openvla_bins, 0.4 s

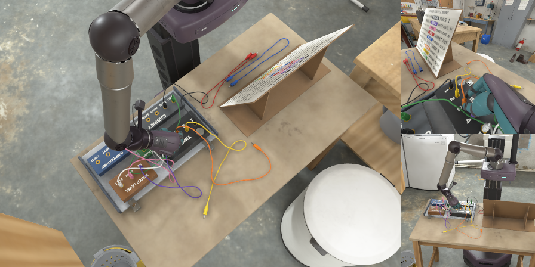R -76 2 1175, 24 -13 96, 94 29 -19, 0, tips 11 35 125, 19 54 126, 6 45 63, -10 43 56, -22 41 51. Base. Camera 1149, -5 -38 -92

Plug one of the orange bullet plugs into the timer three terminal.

129 129 134 128 128 128 0 129 136 123 131 119 122 128 128 128 128 128 128 128 128 128 128 128 128
